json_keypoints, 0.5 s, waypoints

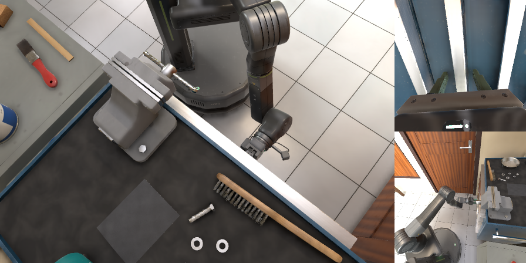R 53 -712 635, -71 -70 0, 0 0 100, 60. Camera 27 -858 1551, -9 31 -95, 99 -7 -12
{"arm": {"points": [137.9, -627.9, 634.9, 52.6, -712.3, 594.8, 52.4, -712.2, 674.8]}}

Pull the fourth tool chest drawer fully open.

{"arm": {"points": [138.6, -627.4, 634.8, 53.4, -711.8, 616.1, 53.2, -711.8, 653.1]}}
